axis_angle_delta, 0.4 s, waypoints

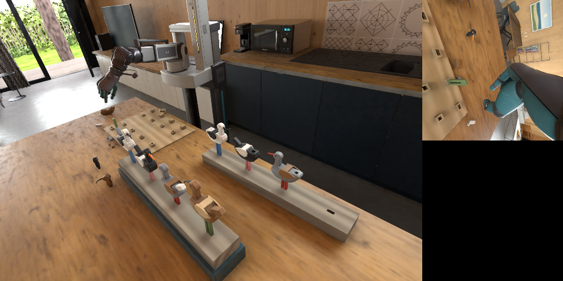R 684 192 1135, 6 -50 -87, 97 22 -6, 9, tips 15 27 122, 15 68 123, 6 36 87, -9 31 78, -18 32 70. Base. Camera 1147 1346 1541, -59 -59 -54, -65 75 -11

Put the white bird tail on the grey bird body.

position: 1.7 -9.0 -5.2; rotation: 0.92 0.26 0.29 25.5; thumb: 0.0 0.0 0.0; index: 0.0 0.1 0.0; middle: 0.0 0.0 0.0; ring: 0.0 0.0 -0.1; little: 0.0 0.0 0.1
base: 0.0 0.0 0.0
